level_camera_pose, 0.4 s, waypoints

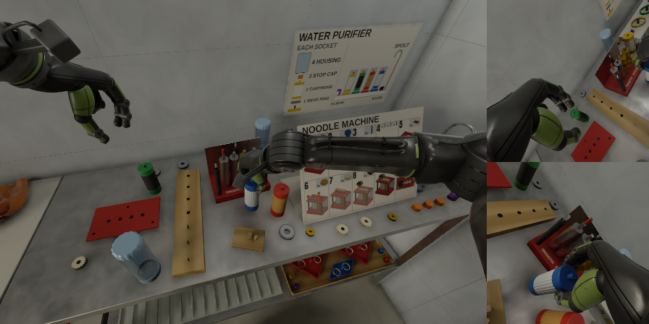R 28 452 387, 9 99 7, -58 0 81, 38, tips 15 20 124, 24 74 126, 6 73 126, -10 41 57, -21 41 52. L -242 223 324, 0 100 1, -20 1 -98, 35, tips 15 -22 124, 24 -72 126, 6 -72 125, -10 -40 66, -21 -39 60. Base. Head 2 43. Camera 1403, 0 69 72, 100 0 0
R507613347509599507442500581038t500500500i500500500m500500500r500500500l500500500 L439556331500600501480501402035t500500500i500500500m500500500r500500500l500500500 B500500500 E500500

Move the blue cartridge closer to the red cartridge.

R513592351511599505464500593023t501520495i499489498m500491497r499501499l500501499 Lr500500499
